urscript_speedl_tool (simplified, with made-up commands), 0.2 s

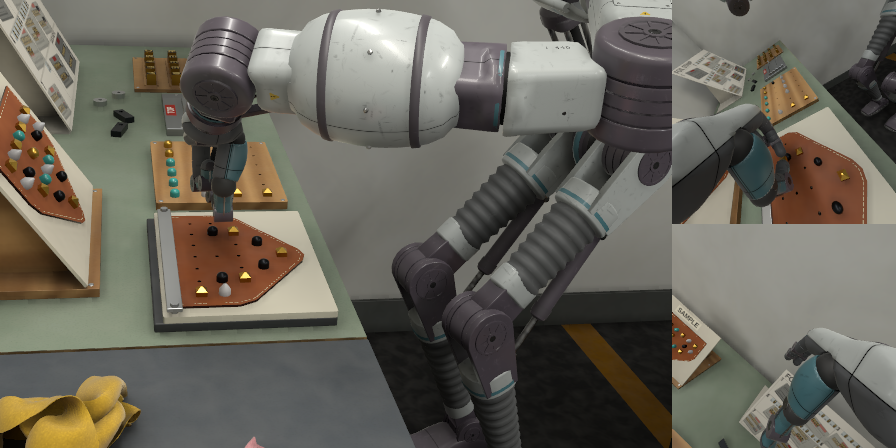R -387 157 1515, 0 100 0, -91 0 -41, 119, tips 21 -14 152, 30 130 154, 6 130 155. L -112 517 1119, 1 100 -4, 31 -4 -95, 0, tips 24 -43 134, 27 -71 136, 9 -56 79. Camera 1357, 3 42 91, 100 -8 0

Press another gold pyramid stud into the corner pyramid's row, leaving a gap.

right: speedl(in_tool([0.000, 0.000, 0.000, 0.00, 0.00, 0.00]), a=5)
right: rq_move(0)
right: set_thumb([0.000, 0.000, 0.000])
right: set_index([0.000, 0.000, 0.000])
right: set_middle([0.000, 0.000, 0.000])
left: speedl(in_tool([-0.100, 0.171, 0.018, 0.00, 0.00, 0.00]), a=5)
left: rq_move(254)
left: set_thumb([0.000, 0.000, 0.000])
left: set_index([0.000, 0.000, 0.000])
left: set_middle([0.000, 0.000, 0.000])
